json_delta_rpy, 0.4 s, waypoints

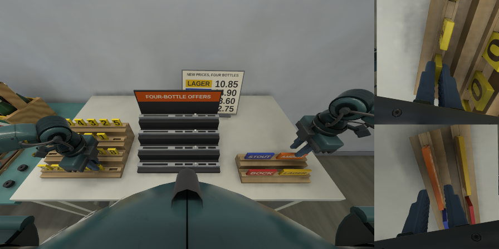R 358 -390 118, 1 0 -100, -100 2 -1, 22. L 327 339 57, 0 0 -100, 100 0 0, 7. Base. Head 0 48. Camera 108 0 529, 67 0 -74, 0 -100 0

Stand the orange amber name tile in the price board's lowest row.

{"right": {"position": {"x": 0.1, "y": 0.0, "z": -0.1}}, "left": {"position": {"x": -0.1, "y": -2.5, "z": 25.0}, "grip": 0.00}}
